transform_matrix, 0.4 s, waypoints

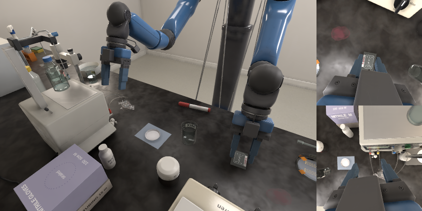R 782 -138 170, 43 6 -90, 15 -99 0, 68. L 714 306 29, 38 6 -92, 17 -99 0, 38. Camera 1088 324 461, -60 -52 -60, -61 79 -7
right matrix: 0.891 0.145 0.429 0.782 0.130 -0.989 0.064 -0.138 0.434 -0.001 -0.901 0.170; gripper: 0.068
left matrix: 0.908 0.172 0.381 0.714 0.160 -0.985 0.062 0.306 0.386 0.005 -0.922 0.029; gripper: 0.038

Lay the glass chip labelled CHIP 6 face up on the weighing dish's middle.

right matrix: 0.893 0.137 0.430 0.782 0.122 -0.991 0.063 -0.138 0.434 -0.004 -0.901 0.170
left matrix: 0.908 0.172 0.382 0.716 0.157 -0.985 0.071 0.306 0.389 -0.004 -0.921 0.019
